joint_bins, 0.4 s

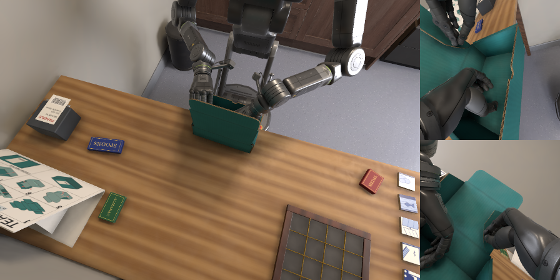R joints 2 17 -30 109 -33 -23 48, 491 -68 954, 73 22 -65, 62 19 76, 0, tips 14 39 124, 22 49 125, 4 51 125, -12 52 121, -28 54 109. L joints 31 23 -50 92 45 -59 -11, 443 34 837, 1 0 -100, -56 83 -1, 33, tips 15 -23 124, 21 -70 125, 4 -72 125, -13 -73 122, -27 -75 109. Torso joints 390. Base. Camera 852 40 1590, -40 -10 -91, -28 96 1

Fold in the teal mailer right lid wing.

134 186 103 171 181 98 123 30 128 124 128 128 132 127 128 133 128 128 132 128 128 133 128 129 128 128 130 128 126 130 92 128 128 128 128 128 128 128 128 128 128 127 128 128 128 128 129 128 128 128
